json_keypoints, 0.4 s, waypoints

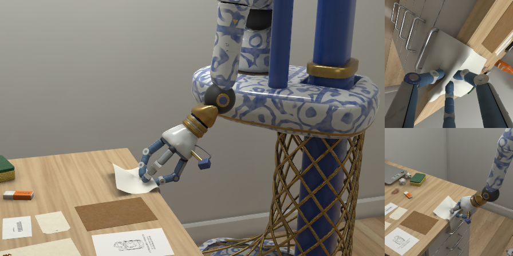R 125 516 766, 49 49 -72, 51 51 69, 18, tips 0 -19 145, 13 10 145, -13 9 144. Camera -562 1726 1362, 41 -86 -32, -90 -44 2
{"arm": {"points": [65.6, 457.5, 852.8, 114.7, 506.0, 752.7, 134.3, 525.6, 779.2], "thumb": [0.0, -19.2, 145.2], "index": [12.8, 9.9, 144.8], "middle": [-13.3, 9.3, 144.2]}}

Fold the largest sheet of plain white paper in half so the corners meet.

{"arm": {"points": [80.9, 471.3, 868.5, 117.0, 506.8, 758.3, 137.3, 527.4, 777.0], "thumb": [0.0, -18.0, 145.0], "index": [12.0, 6.8, 143.8], "middle": [-12.1, 7.1, 144.2]}}
